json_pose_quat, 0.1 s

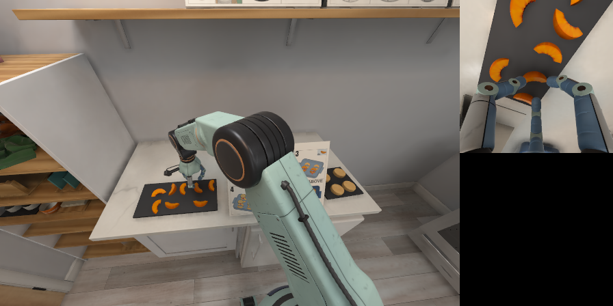R 489 330 75, 1 1 -100, 100 -3 1, 40, tips 0 -28 146, 24 14 147, -25 14 147. Base. Camera 52 202 656, 72 -7 -69, -9 -100 0
{"arm": {"position": [0.489, 0.330, 0.075], "rotation": [0.001, -0.719, -0.695, -0.006], "gripper": 0.040, "thumb": [0.000, -0.028, 0.146], "index": [0.024, 0.014, 0.147], "middle": [-0.025, 0.014, 0.147]}, "base": [0.000, 0.000, 0.000]}

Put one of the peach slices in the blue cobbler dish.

{"arm": {"position": [0.489, 0.330, 0.074], "index": [0.024, 0.015, 0.147], "middle": [-0.024, 0.014, 0.147]}}
